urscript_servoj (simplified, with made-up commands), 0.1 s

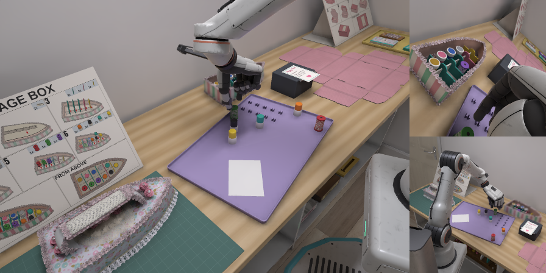R joints 6 27 101 -66 76 98, 594 -204 77, 0 -4 -100, -20 -98 4, 22, tips 21 36 176, 21 97 178, 9 61 106, -14 57 94, -31 56 84. Torso joints 485. Base. Camera 327 534 570, 36 -68 -64, -90 -42 -5
servoj([0.1099, 0.4659, 1.7650, -1.1469, 1.3220, 1.7159])
rq_move(214)
set_thumb([0.021, 0.036, 0.176])
set_index([0.021, 0.097, 0.178])
set_middle([0.009, 0.061, 0.106])
set_ring([-0.014, 0.057, 0.094])
set_little([-0.031, 0.056, 0.084])
set_torso([0.485])
set_base([0.000, 0.000, 0.0000])

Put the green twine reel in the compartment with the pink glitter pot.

servoj([0.1114, 0.4781, 1.7656, -1.1470, 1.3099, 1.7289])
rq_move(215)
set_thumb([0.022, 0.037, 0.176])
set_index([0.021, 0.096, 0.178])
set_middle([0.009, 0.062, 0.106])
set_little([-0.030, 0.055, 0.084])
set_base([0.000, 0.000, -0.0001])
